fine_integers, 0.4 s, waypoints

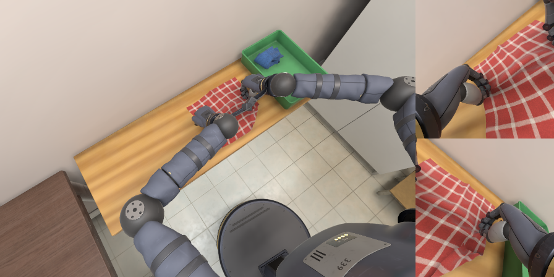R 625 -156 15, 0 0 -100, 100 10 0, 0, tips 15 41 123, 23 53 125, 6 54 124, -10 41 62, -21 40 56. L 594 39 14, 1 0 -100, -99 -13 -1, 0, tips 17 -43 122, 23 -54 125, 6 -53 123, -10 -43 56, -22 -42 51. Base. Camera 303 191 751, 31 -16 -94, -48 -88 -1
62465,-15562,1453,-21095,-23262,-48,0,1508,4141,12345,2288,5305,12499,647,5357,12444,-990,4146,6156,-2146,3977,5578,59432,3851,1447,-23623,20645,-62,0,1688,-4272,12194,2314,-5358,12458,551,-5302,12343,-996,-4277,5576,-2191,-4209,5069,0,0,0

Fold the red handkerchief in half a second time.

62508,-15563,1411,-21089,-23266,-36,1962,1508,2729,12445,2392,6624,12606,647,6673,12544,-989,4147,6362,-2045,3876,5783,59482,3851,1400,-23628,20646,-58,1793,1480,-2766,12401,2412,-6529,12530,675,-6633,12555,-998,-4086,6178,-2099,-3911,5584,4,0,-3
